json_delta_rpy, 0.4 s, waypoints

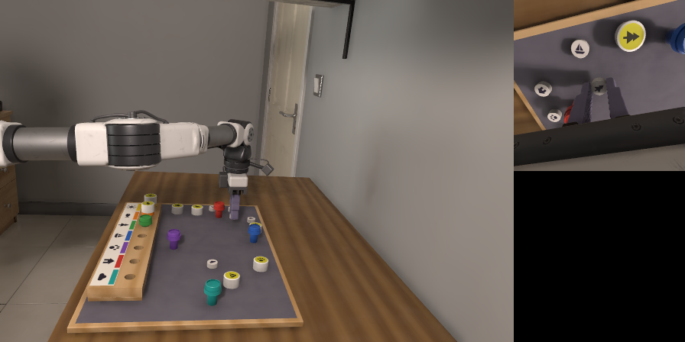R 858 65 46, 1 0 -100, -25 -97 0, 21. Base. Camera 478 -851 459, 41 87 -28, 91 -41 9

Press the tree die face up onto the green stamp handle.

{"arm": {"position": {"x": -68.6, "y": -4.8, "z": 53.3}, "grip": 0.00}, "base": {"forward": -0.1, "left": 0.0, "turn_left": 0.0}}
